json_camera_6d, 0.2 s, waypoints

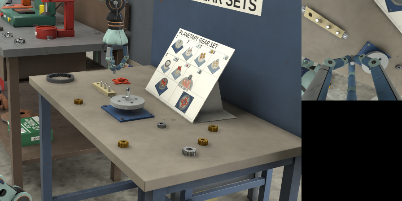R -141 -133 1886, -5 95 31, 53 29 -80, 7, tips 0 -10 146, 10 7 146, -11 6 146. Base. Camera 619, 5 -95 -32
{"arm": {"position": [-0.141, -0.133, 1.886], "rotation": [0.846, -0.127, 0.517, 0.530, 0.291, -0.796], "gripper": 0.007, "thumb": [0.000, -0.010, 0.146], "index": [0.010, 0.007, 0.146], "middle": [-0.011, 0.006, 0.146]}, "base": [0.000, 0.000, 0.000]}

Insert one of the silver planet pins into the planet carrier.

{"arm": {"position": [-0.118, -0.111, 1.840], "rotation": [0.847, -0.127, 0.517, 0.530, 0.284, -0.799], "gripper": 0.000, "thumb": [0.000, -0.002, 0.142], "index": [0.000, 0.001, 0.140], "middle": [0.000, 0.001, 0.141]}, "base": [0.000, 0.000, 0.000]}
